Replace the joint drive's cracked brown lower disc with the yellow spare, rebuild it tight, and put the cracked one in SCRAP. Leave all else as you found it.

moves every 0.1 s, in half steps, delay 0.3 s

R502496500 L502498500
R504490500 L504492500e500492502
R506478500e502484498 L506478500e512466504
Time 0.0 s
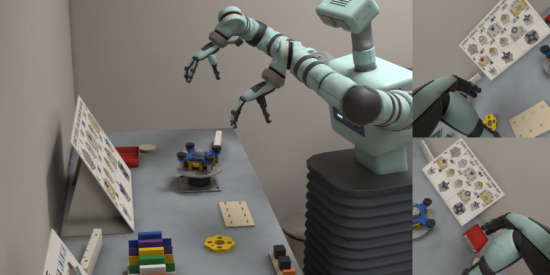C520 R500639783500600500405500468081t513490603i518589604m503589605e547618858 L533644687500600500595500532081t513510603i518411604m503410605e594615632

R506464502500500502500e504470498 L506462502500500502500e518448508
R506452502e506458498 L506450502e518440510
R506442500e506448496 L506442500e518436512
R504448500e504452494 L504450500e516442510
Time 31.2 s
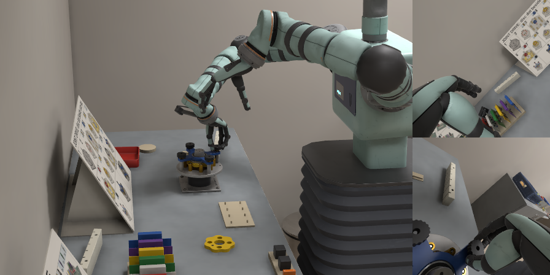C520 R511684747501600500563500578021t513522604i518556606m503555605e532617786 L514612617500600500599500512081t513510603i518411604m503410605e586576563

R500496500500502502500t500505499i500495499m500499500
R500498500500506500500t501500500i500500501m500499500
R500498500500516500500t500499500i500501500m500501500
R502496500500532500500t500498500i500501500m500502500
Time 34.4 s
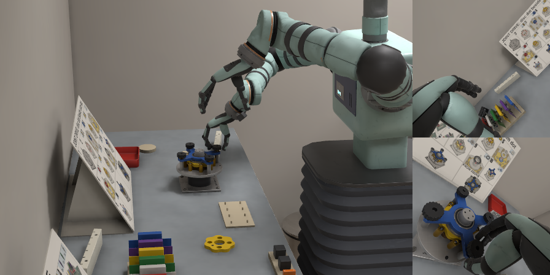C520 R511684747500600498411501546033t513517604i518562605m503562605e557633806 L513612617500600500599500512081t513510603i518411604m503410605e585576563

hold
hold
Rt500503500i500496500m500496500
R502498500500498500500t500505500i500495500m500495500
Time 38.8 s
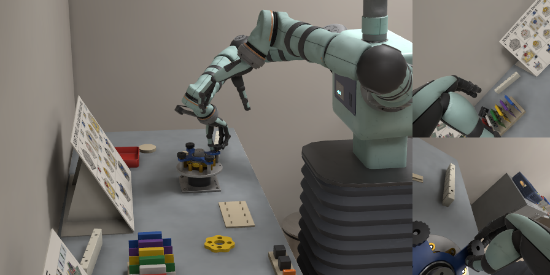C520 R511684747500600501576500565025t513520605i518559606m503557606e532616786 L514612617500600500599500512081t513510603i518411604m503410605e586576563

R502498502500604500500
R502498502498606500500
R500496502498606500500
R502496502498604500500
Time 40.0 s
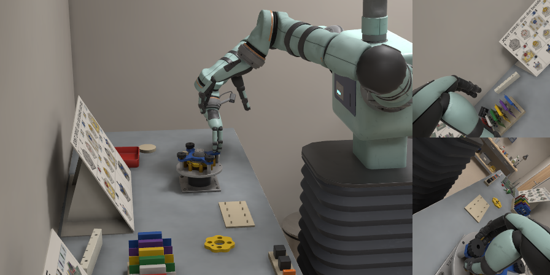C520 R510684748500600501492502400034t512516605i518562606m503563606e560607813 L514612618500600500599500512081t513510603i518411604m503410605e585576563

R506496494498568500500
R504496496500568500500e522538511
R504496498500580502500
R502498502500596502500
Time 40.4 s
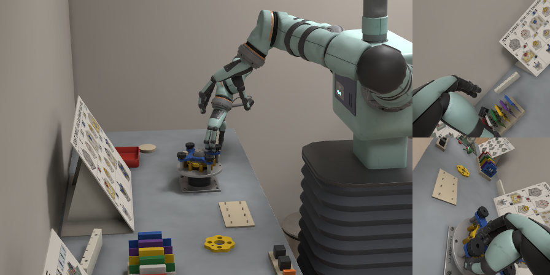C520 R511684747501600501439501421034t512516605i518562606m503563606e564603815 L514612617500600500599500512081t513510603i518411604m503410605e585576563

R500496500500604502500
R500496498502606502500
R502498498502606502500
R502498498504602500500
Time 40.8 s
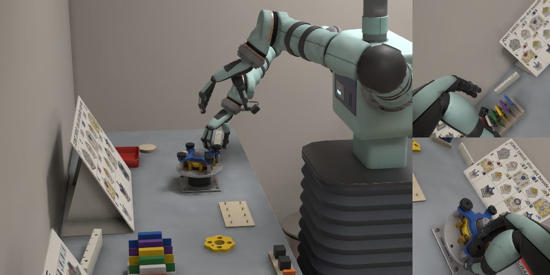C520 R511684747502600499403501475034t512516605i518562606m503563606e565616815 L514612618500600500599500512081t513510603i518411604m503410605e585576563

R502496498504568500500
R502494498504526502500
hold
R504498502
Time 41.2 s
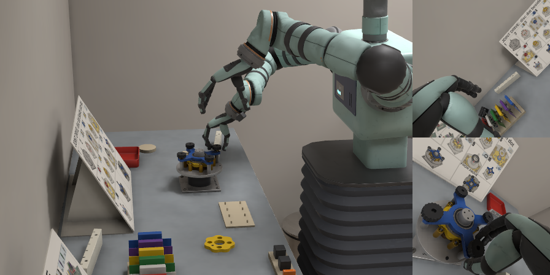C520 R511684747500600498412501548034t512516605i518562606m503563606e556631806 L513612617500600500599500512081t513510603i518411604m503410605e585576563

hold
hold
Rt500507500i500494500m501495500
R502498500i500493500m501494500
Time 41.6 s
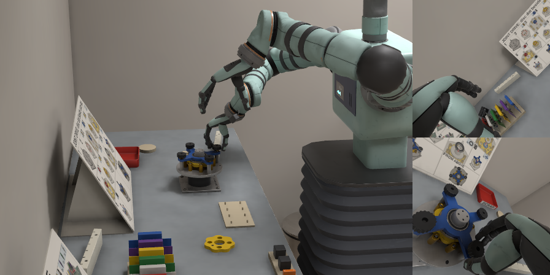C520 R511684747500600500415500553034t512516605i518562606m503563606e555631805 L514612617499600500599501512081t513510603i518411604m503410605e585576563

R502498500500496500500m500494500
R502496500500488500500t500506499i500496499m500499499
R502496502500474500500t501514496i499492497m500498498
R502498502500458500500t502519494i499488496m500496498
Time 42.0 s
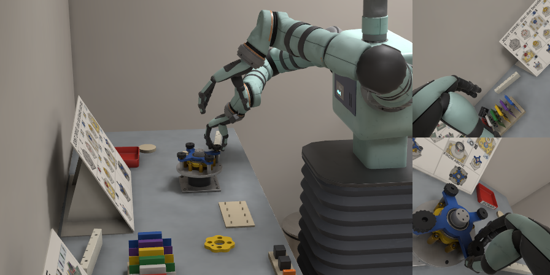C520 R511684747500600500415500552025t513520605i518557606m504558606e555631805 L514612617500600500599500512081t513510603i518411604m503410605e585576563

R502498502500432500500
R502496502498408500500t502525490i499484494m500494498
R502496502498396500500t501526490i499483494
R502498502498394500500t501526490i500481494m501493498
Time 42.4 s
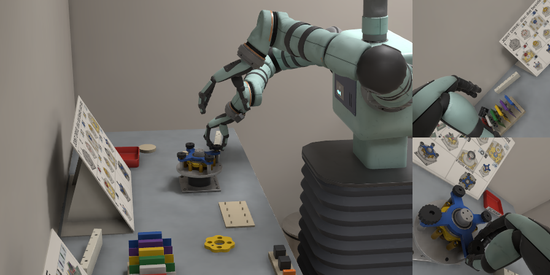C520 R511684747500600500404500529021t514522605i518556605m503556604e560626811 L514612617500600500599500512081t513510603i518411604m503410605e585576563

R502496502498404500500
R502496502498414500500t501523491i500482494e492438500
R500498502498420500500t501518494i498487496m500495498
R498496504500426500500t502513496i498490497m500496499
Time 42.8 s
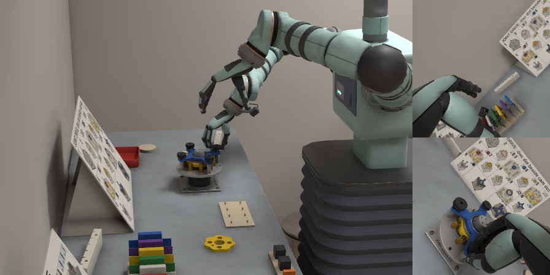C520 R511684747501600501415501447020t513524604i519556606m504557605e567611817 L514612618500600500599500512081t513510603i518411604m503410605e585576563

R498496504500428500500t502511497i498492498m500497499
R498498502500420500500t500509498i499492498
R500498502498408500500t499510497i499490497
R500496500498398498500t499513496i499489497m500496499
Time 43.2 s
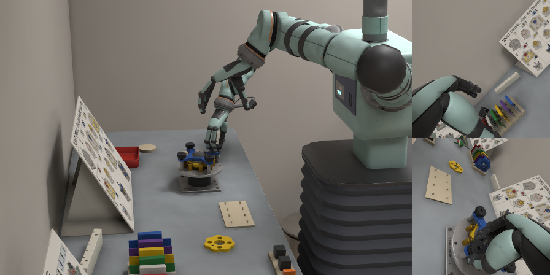C520 R511684747500600501458501409021t514523604i518557606m504557605e562604815 L514612617500600500599500512081t513510603i518411604m503410605e585576563

R500496500498394498500t499516495i499487496
R500496500500394500500t500519494i500485495m500494498
R500496498500394500500t500521493i500484494m500493497
R500496498500394500500t501520493
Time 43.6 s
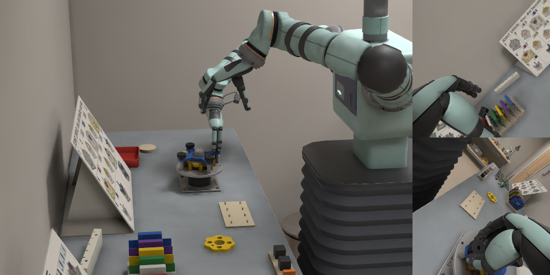C520 R511684747500600500521500402021t513523604i517557606m504557605e554612809 L514612617499600500599500512081t513510603i518411604m503410605e585576563

R500496498502396500500i499485495
R500496498502394500500t502521493i498485495
R502496498502394500500t502523492i498483495m501493498
R502496498502394500500
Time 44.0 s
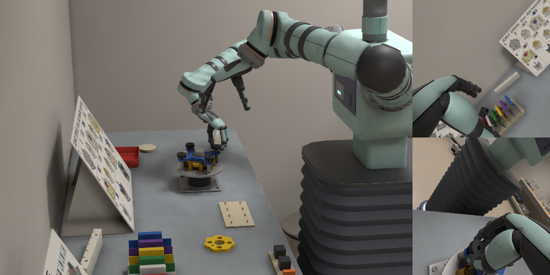C520 R511684747500600499584500446020t512523604i519556605m503556604e542617798 L514612618500600500599500512081t513510603i518411604m503410605e585576563

R502496498502394500500t502523492i499484495
R504496498500394500500t502520493i499486495m500494498
R504496498500394500500t501517495i499488496m500495498e483492476
R504496498502418502500t501515496i500490497m500496499
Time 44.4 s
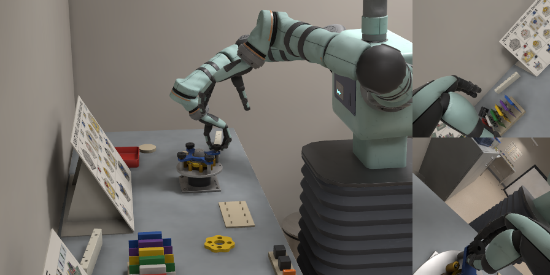C520 R510684747500600500595500533020t512523604i518556606m504556605e534618788 L514612617500600500599500512081t513510603i518411604m503410605e586576563

R504496498502460502500t500514496e492492490
Rt500513496i500490497
R502496500t500513497i499491498m500497499
Rt500512497
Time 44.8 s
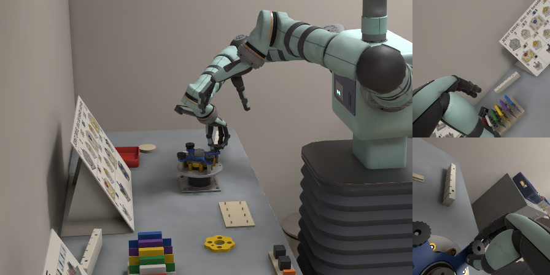C520 R510684747500600500563500578021t513523605i518556605m503556605e532616786 L514612617500600500599500512081t513510603i518411604m503410605e586576563

R502496500500502500500t500506499i500495499m500498500
R502496500500506500500t501500500i501500500m500499500
R502498500500516500500t500499500i500501500m500501500
R502498500500532500500t500499500i500502500m500502500
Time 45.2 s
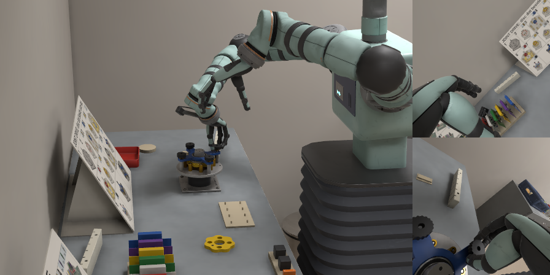C520 R510684747500600500562500578022t513522605i518556606m503557605e532616785 L514612617500600500599500512081t513510603i518411604m503410605e586576563

R502496500500556500500t500498500i500502500m500502500
R502498502500582500500t500497500i500502500m500503500
R502498502498598500500t500496500i499504500m500503500
R502496502498604500500
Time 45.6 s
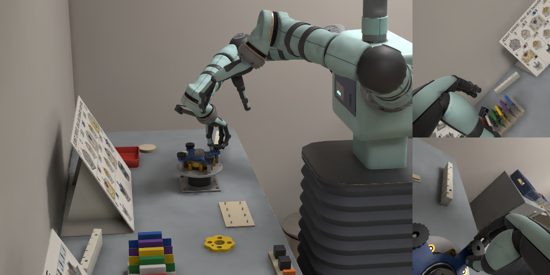C520 R511684747500600501580500560026t513520605i519559606m503558605e532615786 L514612617500600500599500512081t513510603i518411604m503410605e586576563

R502496502500604500500m500502500
R502498502500604500500i500500499
R502498502498606500500
R502496502498606502500
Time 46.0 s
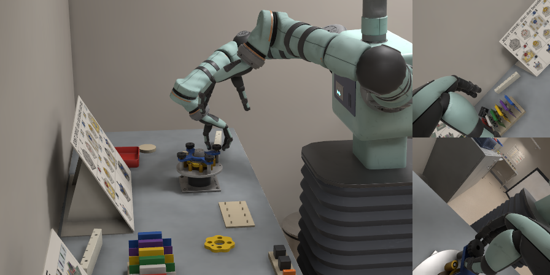C520 R511684747500600501599500487033t513517605i518563606m503561605e536614792 L514612617500600500599500512081t513510603i518411604m503410605e586576563

R502496502498604502500
R502498502498604500500
R504498502498604500500e557470547
R504496502500604502500
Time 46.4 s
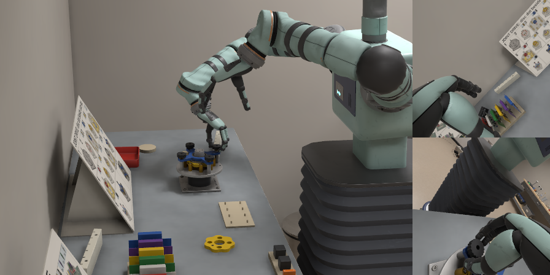C520 R510684747500600501551501414033t513517605i518562605m503562605e548613805 L514612617500600500599500512081t513510603i518411604m503410605e586576563

R504496500500598502500
R504498500498586502500
R504498500498576502500
R506496498498570502500
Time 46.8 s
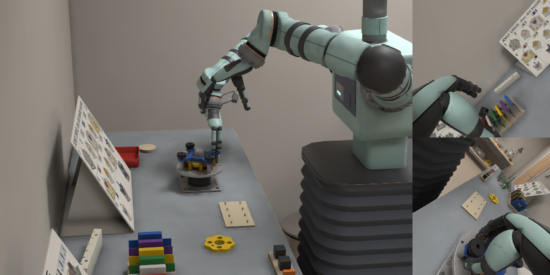C520 R510684748501600501486502401033t513517605i518562605m503562605e559606813 L514612618500600500599500512081t513510603i518411604m503410605e585577563

R506496496498566500500e522514509
R504496496498564500500
R504498498500574500500e520552510
R502498498502592500500
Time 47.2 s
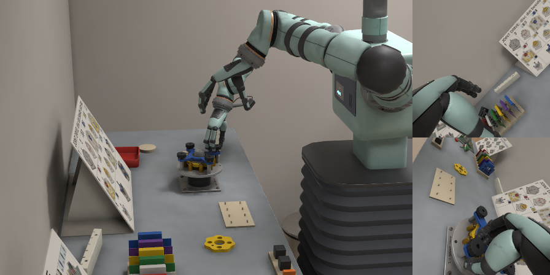C520 R511684747501600500436501423033t513517605i518562605m503562605e564603815 L514612617500600500599500512081t513510603i518411604m503410605e585576563

R500496500502604502500
R498494500502606504500
R500496500502606502500
R504498498502606500500
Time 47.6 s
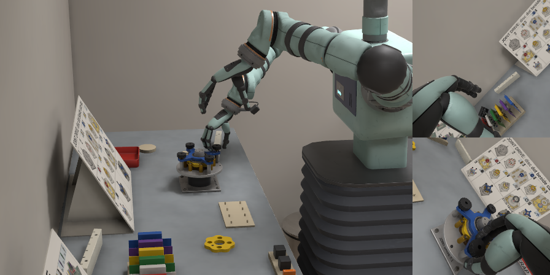C520 R511684747502600499401501489033t513517605i518562605m503562605e565615815 L514612618500600500599500512081t513510603i518411604m503410605e585576563

R504496498504580502500
R502496498504536502500
hold
hold
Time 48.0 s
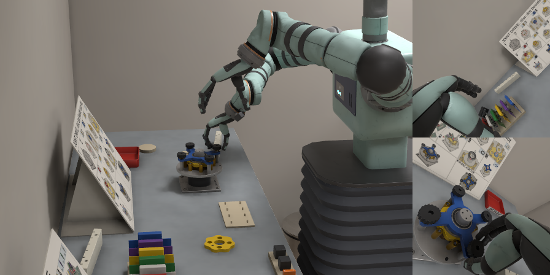C520 R511684747500600498413501549033t513517605i518562605m503562605e556630806 L513612617500600500599500512081t513510603i518411604m503410605e585576563

hold
Rt500506500i500496500m501495500
hold
R502498500502496500500t500506500i500496500m500495500
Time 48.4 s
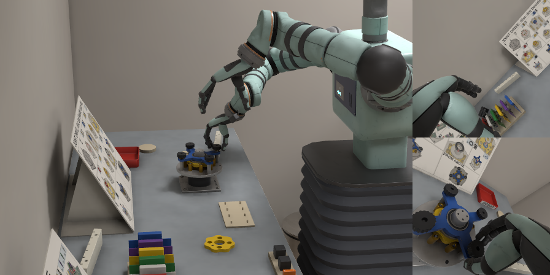C520 R511684747500600499415500553033t513517605i518562605m503562605e555631805 L514612617499600500599500512081t513510603i518411604m503410605e585576563

R502496500500490500500t500501500i500496501m500496500
R502496500500476500500t501513496i499494498m500497498
R502498502500456500500t503526490i499485495m500493497
R502498502500428500500t503530487i499483493m500492496
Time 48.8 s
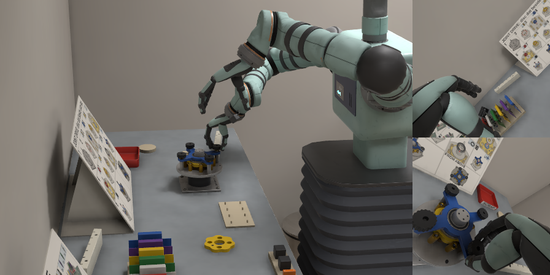C520 R511684747500600500412500547024t513521605i518558606m503556605e556631806 L514612617500600500599500512081t513510603i518411604m503410605e585576563

R502496502500406500500t503530487i500482493m500492497
R502496502498394500500t503532485i500479492m501491497
R500496502498392500500t502532485
R500496502498404500500t502529487i498481493
